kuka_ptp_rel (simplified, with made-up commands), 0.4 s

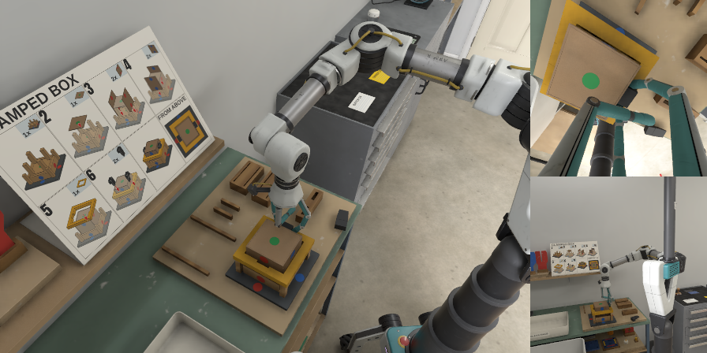R joints 97 37 -113 83 -82 71 -11, 568 -154 135, 0 0 -100, -57 -82 0, 57, tips 0 53 154, 22 14 200, -22 14 200. Torso joints 504. Base. Camera 665 468 1027, -5 -68 -73, -100 6 1

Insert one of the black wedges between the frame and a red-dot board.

GRIP(68.2)
SET_index({index_x 19.4, index_y 6.0, index_z 3.0})
SET_middle({middle_x -19.3, middle_y 5.7, middle_z 3.0})
